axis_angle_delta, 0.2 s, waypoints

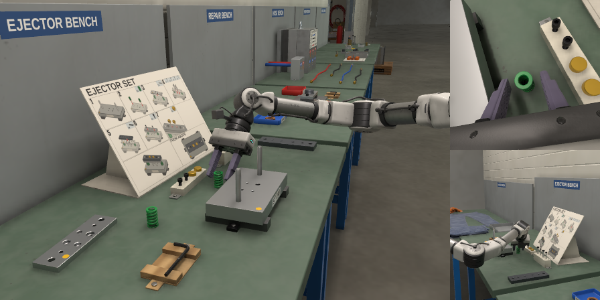R 783 214 33, -2 67 -74, 100 2 -1, 45. Base. Camera 214 1009 435, 54 -78 -32, -83 -56 -2

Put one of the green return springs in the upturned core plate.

position: -0.1 0.9 -0.8; rotation: -0.17 -0.87 -0.46 0.5
base: 0.0 0.0 0.0
